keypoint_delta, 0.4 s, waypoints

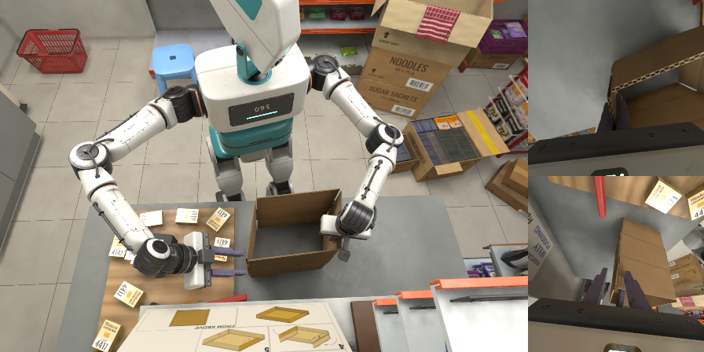R -57 865 177, 69 72 9, -13 -1 99, 40. L 231 943 276, 1 99 11, -99 0 12, 3. Base. Camera 1124, 1 89 46, 100 -1 0

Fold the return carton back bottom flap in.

R546511516500500500500501500 L492501500500500496491500503 B500500500
